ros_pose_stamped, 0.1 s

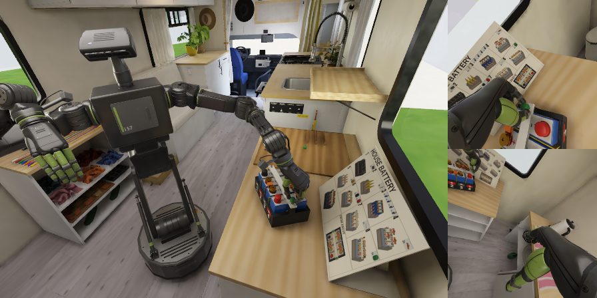R 381 -211 382, 0 -1 -100, 92 39 0, 96, tips 15 -12 123, 21 106 124, 4 106 125, -13 107 122, -28 104 102. L 630 425 148, -2 -1 -100, -92 -39 2, 4, tips 15 -34 124, 15 -60 125, 7 -45 63, -10 -43 56, -22 -42 51. Base. Camera 996 12 726, -76 33 -56, 43 90 -7
right_pose: {position: {x: 0.3805, y: -0.2105, z: 0.3817}, orientation: {x: 0.552, y: 0.834, z: -0.002, w: 0.003}}
right_gripper: {position: 0.0960}
right_thumb: {thumb_x: 0.0150, thumb_y: -0.0121, thumb_z: 0.1231}
right_index: {index_x: 0.0211, index_y: 0.1057, index_z: 0.1242}
right_middle: {middle_x: 0.0040, middle_y: 0.1063, middle_z: 0.1253}
right_ring: {ring_x: -0.0125, ring_y: 0.1067, ring_z: 0.1216}
right_little: {little_x: -0.0281, little_y: 0.1044, little_z: 0.1022}
left_pose: {position: {x: 0.6296, y: 0.4251, z: 0.1482}, orientation: {x: 0.835, y: -0.551, z: -0.004, w: 0.010}}
left_gripper: {position: 0.0041}
left_thumb: {thumb_x: 0.0151, thumb_y: -0.0336, thumb_z: 0.1239}
left_index: {index_x: 0.0155, index_y: -0.0605, index_z: 0.1252}
left_middle: {middle_x: 0.0067, middle_y: -0.0449, middle_z: 0.0628}
left_ring: {ring_x: -0.0101, ring_y: -0.0433, ring_z: 0.0556}
left_little: {little_x: -0.0219, little_y: -0.0416, little_z: 0.0510}
base: {forward: 0.0000, left: 0.0000, turn_left: 0.000}

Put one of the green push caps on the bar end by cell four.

right_pose: {position: {x: 0.3807, y: -0.2105, z: 0.3817}, orientation: {x: 0.552, y: 0.834, z: -0.002, w: 0.003}}
right_thumb: {thumb_x: 0.0149, thumb_y: -0.0120, thumb_z: 0.1231}
left_pose: {position: {x: 0.6308, y: 0.4269, z: 0.1459}, orientation: {x: 0.835, y: -0.551, z: -0.004, w: 0.010}}
left_gripper: {position: 0.0000}
left_thumb: {thumb_x: 0.0162, thumb_y: -0.0475, thumb_z: 0.1195}
left_index: {index_x: 0.0179, index_y: -0.0473, index_z: 0.1203}
left_middle: {middle_x: 0.0066, middle_y: -0.0442, middle_z: 0.0634}
left_ring: {ring_x: -0.0104, ring_y: -0.0427, ring_z: 0.0557}
left_little: {little_x: -0.0214, little_y: -0.0416, little_z: 0.0510}
base: {forward: 0.0001, left: 0.0001, turn_left: 0.000}
